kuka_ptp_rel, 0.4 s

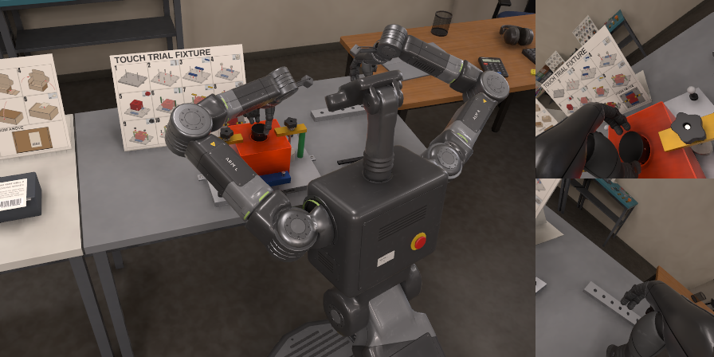R joints 126 70 -90 112 78 -90 55, 489 -348 213, 0 1 -100, 97 -26 -1, 64, tips 15 7 124, 24 86 125, 7 87 125, -10 40 66, -21 39 59. L joints 124 20 -96 103 76 -85 82, 512 11 169, -1 5 -100, -100 1 1, 49, tips 15 -14 125, 24 -77 125, 6 -79 126, -10 -43 55, -22 -42 51. Torso joints 188. Base. Camera -542 700 1084, 61 -42 -67, -54 -84 4

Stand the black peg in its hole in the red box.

R: PTP_REL {A1 0.03, A2 -0.09, A3 0.01, A4 0.05, A5 0.00, A6 -0.08, A7 0.11}
R: GRIP(64.1)
L: PTP_REL {A1 4.66, A2 11.48, A3 2.27, A4 7.30, A5 4.46, A6 -2.24, A7 -4.39}
L: GRIP(75.3)
L: SET_thumb({thumb_x 0.0, thumb_y 11.1, thumb_z -0.5})
L: SET_index({index_x -0.5, index_y -12.4, index_z 0.1})
L: SET_middle({middle_x 0.0, middle_y -11.9, middle_z -1.0})
L: SET_ring({ring_x 0.2, ring_y 2.4, ring_z 7.9})
L: SET_little({little_x 0.4, little_y 2.8, little_z 4.4})
